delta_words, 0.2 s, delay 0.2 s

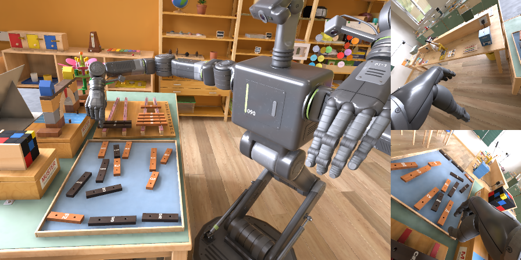R -372 475 993, 1 100 1, 18 0 -98, 18, tips 15 24 124, 15 70 125, 6 45 71, -10 41 63, -22 41 57. L 226 183 335, 0 100 0, 76 0 65, 96, tips 15 12 123, 21 -106 124, 4 -106 125, -13 -107 122, -28 -104 102. Base. Camera 586, 3 44 90, 100 -7 0

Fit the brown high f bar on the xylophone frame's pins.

R left 14 down 1 near 109 cw 2 close 1t500500500i500499500m500500502r500500502l500499501 L right 0 tipaway 0 B500500500
